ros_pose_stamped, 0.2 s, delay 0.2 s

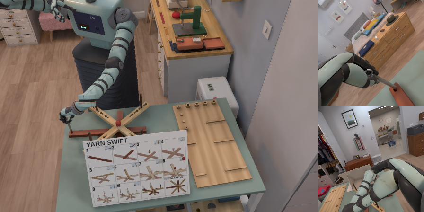R 342 71 499, -2 91 -42, 100 4 4, 81, tips 13 -10 103, 18 89 104, 3 90 105. L 666 177 113, 3 -17 -98, -40 90 -17, 0, tips 12 -33 105, 20 -47 106, 5 -44 105. Base. Camera 1385 941 1185, -65 -26 -72, -36 93 -1
right_pose: {position: {x: 0.3420, y: 0.0712, z: 0.4988}, orientation: {x: -0.576, y: -0.613, z: -0.387, w: 0.377}}
right_gripper: {position: 0.0806}
right_thumb: {thumb_x: 0.0126, thumb_y: -0.0103, thumb_z: 0.1033}
right_index: {index_x: 0.0178, index_y: 0.0890, index_z: 0.1043}
right_middle: {middle_x: 0.0034, middle_y: 0.0896, middle_z: 0.1053}
left_pose: {position: {x: 0.6665, y: 0.1768, z: 0.1126}, orientation: {x: 0.203, y: -0.975, z: 0.088, w: 0.004}}
left_gripper: {position: 0.0003}
left_thumb: {thumb_x: 0.0122, thumb_y: -0.0326, thumb_z: 0.1047}
left_index: {index_x: 0.0198, index_y: -0.0468, index_z: 0.1057}
left_middle: {middle_x: 0.0053, middle_y: -0.0442, middle_z: 0.1053}
base: {forward: 0.0000, left: 0.0000, turn_left: 0.000}

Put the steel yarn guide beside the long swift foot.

right_pose: {position: {x: 0.3417, y: 0.0709, z: 0.4989}, orientation: {x: -0.577, y: -0.613, z: -0.387, w: 0.377}}
left_pose: {position: {x: 0.6655, y: 0.1769, z: 0.1052}, orientation: {x: 0.203, y: -0.975, z: 0.088, w: 0.001}}
left_gripper: {position: 0.0005}
left_thumb: {thumb_x: 0.0135, thumb_y: -0.0418, thumb_z: 0.1011}
left_index: {index_x: 0.0177, index_y: -0.0375, index_z: 0.1028}
left_middle: {middle_x: 0.0055, middle_y: -0.0431, middle_z: 0.1049}
